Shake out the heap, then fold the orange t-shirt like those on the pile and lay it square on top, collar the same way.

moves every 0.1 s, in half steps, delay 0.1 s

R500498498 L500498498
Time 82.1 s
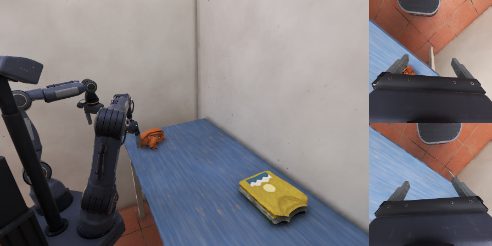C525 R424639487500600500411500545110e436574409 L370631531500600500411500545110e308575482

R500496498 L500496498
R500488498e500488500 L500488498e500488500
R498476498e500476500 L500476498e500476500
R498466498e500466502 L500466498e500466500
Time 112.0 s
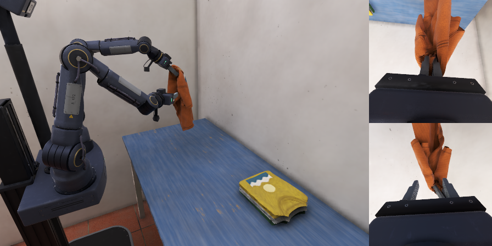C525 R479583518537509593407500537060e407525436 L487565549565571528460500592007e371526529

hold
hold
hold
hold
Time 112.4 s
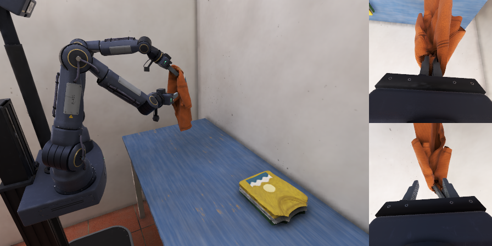C525 R479583518537509593407500537060e407525436 L487565549565571528460500592007e371526529

L497496496
hold
hold
hold
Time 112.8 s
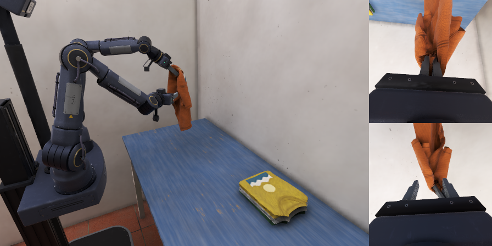C525 R479583517537509593407500537060e407525436 L487565549565571528460500592007e371526529

R500498498
hold
hold
hold
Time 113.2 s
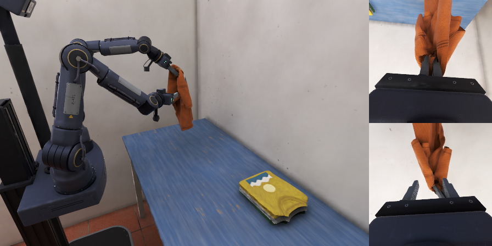C525 R479583517537509593407500537060e407525436 L487565549565571528460500592007e371526529

hold
hold
hold
hold
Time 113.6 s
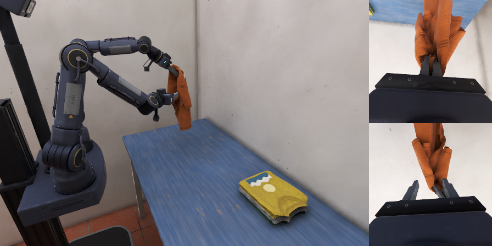C525 R479583517537509593407500537060e407525436 L487565549565571528460500592007e371526529

hold
hold
hold
hold
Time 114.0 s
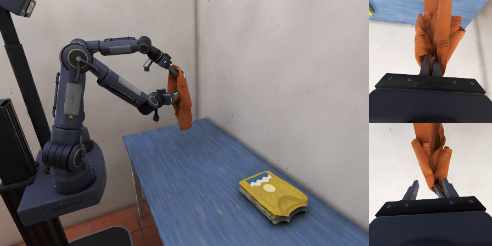C525 R479583517537509593407500537060e407525436 L487565549565571528460500592007e371526529

hold
hold
hold
hold
hold
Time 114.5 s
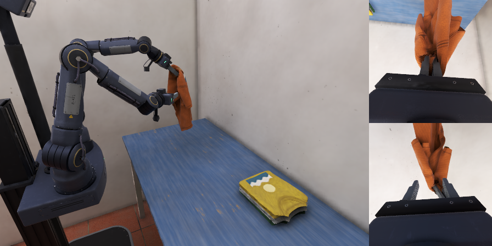C525 R479583517537509593407500537060e407525436 L487565549565571528460500592007e371526529

hold
hold
hold
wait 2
R499498508502504500493
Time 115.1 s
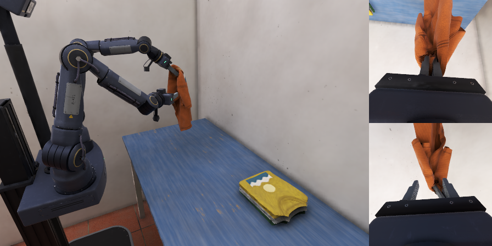C525 R479583517537509593407500537060e407525436 L487565549565571528460500592007e371526529

R503496522502508500500
R508496535502514500500
R513498544502518498500
R517498546502520498500
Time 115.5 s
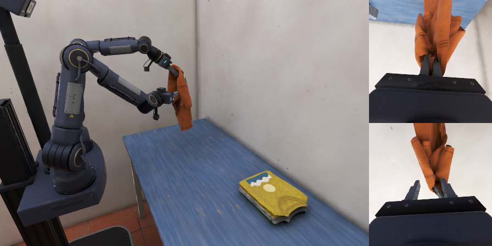C525 R481583523543507590410500544053e404527443 L487565549565571528460500592007e371526529

R519496546502520500500e472522565
R521496543502520500500e461530575
R521496543502518498500e458536580
R523496543502514498500e467540572
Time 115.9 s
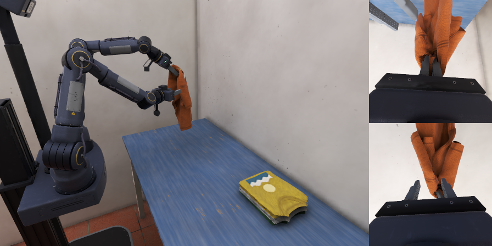C525 R486583533556506583417500556053e397532458 L487565549565571528460500592007e371526529

R525496541502510500500e476542565
R526496538502506500500e483544559
R526496536500504500500e494542552
R521496531500504500500e500532536
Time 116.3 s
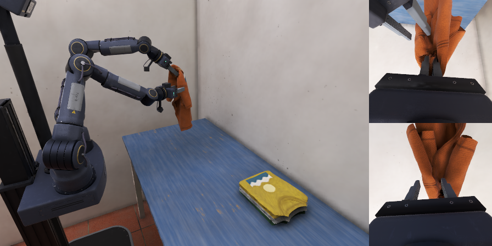C525 R492582543561505579421500561053e393541470 L487565549565571528460500592007e371526529

R515498520e504524524
R509498507e504514514 Le503500493
R502498500e503504506
Re502500502
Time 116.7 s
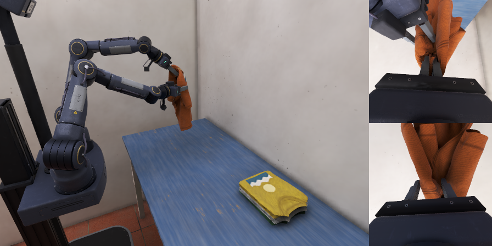C525 R495582547562506578422500562053e393544473 L487565549565571528460500592007e371526528

hold
hold
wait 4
R500498498500500500460
R500498498500500500460
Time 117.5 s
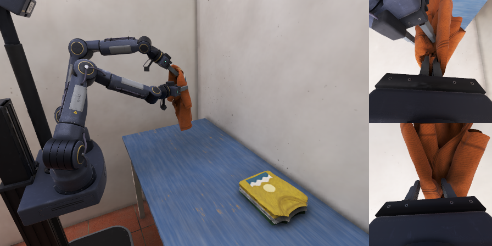C525 R495582547562506578422500562053e393544473 L487565549565571528460500592007e371526528

R497498496500500500460
R497498496500500500490
R498498498502500500490
R500498498502500500490
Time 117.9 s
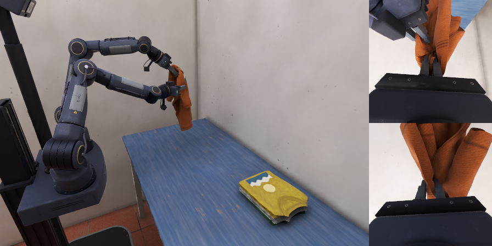C525 R495582547562505578422500562013e393544473 L487565549565571528460500592007e371526528

R499498496500500500493
R499498496500500500493
R497498496500500500493
hold
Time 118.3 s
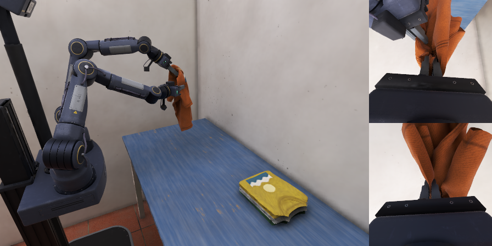C525 R495582547562505578422500562004e393544473 L487565549565571528460500592007e371526528

hold
hold
hold
hold
